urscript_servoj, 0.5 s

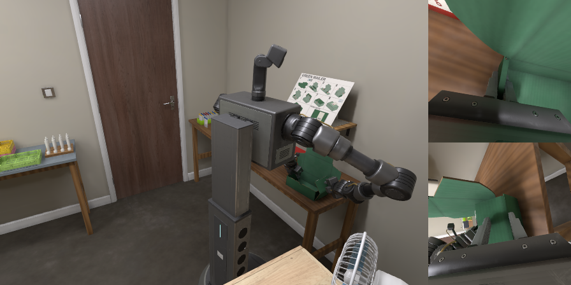R joints 48 59 -109 112 20 -13 -59, 451 -217 90, 59 63 -51, -4 -61 -80, 39. L joints 51 9 -89 89 -57 -69 -39, 497 17 30, 55 -4 -83, -8 -100 -1, 9. Torso joints 854. Base. Camera -824 -777 928, 56 72 -41, 78 -62 -1
servoj([0.8409, 1.0262, -1.9020, 1.9483, 0.3442, -0.2198, -1.0241]) # right
rq_move(164) # right
servoj([0.8840, 0.1625, -1.5565, 1.5590, -0.9865, -1.2029, -0.6854]) # left
rq_move(233) # left
set_torso([0.854])
set_base([0.000, 0.000, 0.0000])

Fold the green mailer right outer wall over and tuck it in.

servoj([0.9679, 0.7973, -1.9076, 1.9851, -0.0315, -0.8384, -0.9960]) # right
rq_move(162) # right
servoj([0.9019, 0.1628, -1.6283, 1.5587, -0.8862, -1.2051, -0.7121]) # left
rq_move(236) # left
set_torso([0.853])
